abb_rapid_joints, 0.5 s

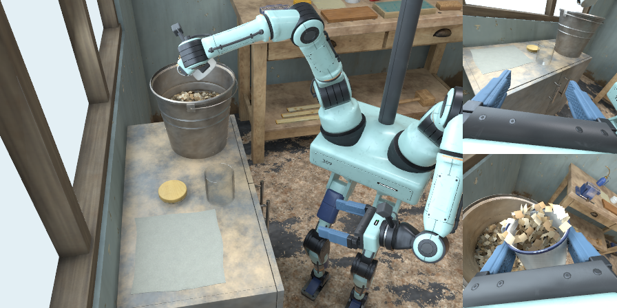R joints -38 26 -81 79 -42 92 -113, 217 -514 1146, -65 -55 -52, -75 37 55, 81. L joints -12 37 -31 100 75 86 35, 402 54 960, 3 -98 -21, -100 -3 0, 94. Torso joints 302. Camera 1086 274 1748, -61 -47 -64, -59 81 -3
T_ROB_R: MoveAbsJ [-38.2,26.2,-80.5,79.2,-42.1,92.3,-113.4], vmax, fine, tool0;
T_ROB_R: g_MoveTo 81.3;
T_ROB_L: MoveAbsJ [-12.5,36.9,-30.7,100.0,74.5,86.1,34.8], vmax, fine, tool0;
T_ROB_L: g_MoveTo 94.0;
Set_torso [302.4];

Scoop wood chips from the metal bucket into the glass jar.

T_ROB_R: MoveAbsJ [-40.2,30.3,-86.6,78.5,-37.4,91.3,-87.3], vmax, fine, tool0;
T_ROB_R: g_MoveTo 71.3;
T_ROB_L: MoveAbsJ [-12.5,36.9,-30.7,100.1,74.5,86.0,34.7], vmax, fine, tool0;
